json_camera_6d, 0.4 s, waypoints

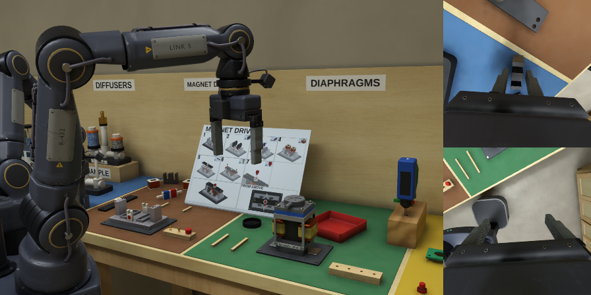R 30 12 889, 4 98 20, 62 13 -77, 110. L -508 176 1543, 4 98 20, -10 20 -97, 34. Base. Camera 499, -4 -98 -20
{"right": {"position": [0.030, 0.012, 0.889], "rotation": [0.782, -0.154, 0.604, 0.622, 0.129, -0.772], "gripper": 0.110}, "left": {"position": [-0.508, 0.176, 1.543], "rotation": [0.994, -0.021, -0.107, -0.101, 0.202, -0.974], "gripper": 0.034}, "base": [0.000, 0.000, 0.000]}

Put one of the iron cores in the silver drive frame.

{"right": {"position": [0.030, 0.012, 0.889], "rotation": [0.782, -0.153, 0.604, 0.622, 0.129, -0.772], "gripper": 0.110}, "left": {"position": [-0.508, 0.181, 1.544], "rotation": [0.994, -0.022, -0.108, -0.101, 0.202, -0.974], "gripper": 0.000}, "base": [0.000, 0.000, 0.000]}
